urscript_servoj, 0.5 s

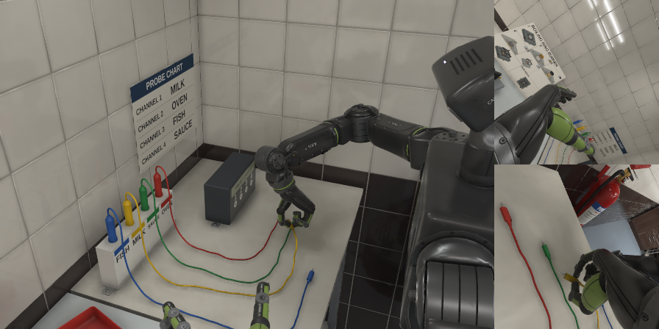R joints 78 49 -89 103 -84 105 22, 385 -242 50, 11 21 -97, -84 -50 -20, 0, tips 18 33 107, 22 53 109, 6 44 68, -10 41 61, -21 40 55. L joints -9 33 68 137 96 -68 83, 325 367 377, 56 -82 13, -83 -55 11, 96, tips 15 12 123, 21 -106 124, 4 -106 125, -13 -107 122, -28 -104 102. Torso joints 435. Base. Camera 147 741 797, 31 -82 -48, -94 -35 1
servoj([1.3590, 0.8546, -1.5505, 1.8022, -1.4581, 1.8276, 0.3915]) # right
rq_move(255) # right
set_thumb([0.018, 0.033, 0.107]) # right
set_index([0.022, 0.053, 0.109]) # right
set_middle([0.006, 0.044, 0.068]) # right
set_ring([-0.010, 0.041, 0.061]) # right
set_little([-0.021, 0.040, 0.055]) # right
servoj([-0.1593, 0.5726, 1.1951, 2.3930, 1.6675, -1.1915, 1.4569]) # left
rq_move(0) # left
set_thumb([0.015, 0.012, 0.123]) # left
set_index([0.021, -0.106, 0.124]) # left
set_middle([0.004, -0.106, 0.125]) # left
set_ring([-0.013, -0.107, 0.122]) # left
set_little([-0.028, -0.104, 0.102]) # left
set_torso([0.435])
set_base([0.000, 0.000, 0.0000])

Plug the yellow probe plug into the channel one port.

servoj([1.3793, 0.9316, -1.5318, 1.8439, -1.5854, 1.7840, -0.0146]) # right
set_thumb([0.020, 0.044, 0.100]) # right
set_index([0.022, 0.040, 0.100]) # right
set_ring([-0.011, 0.042, 0.060]) # right
set_base([0.000, 0.000, 0.0003])
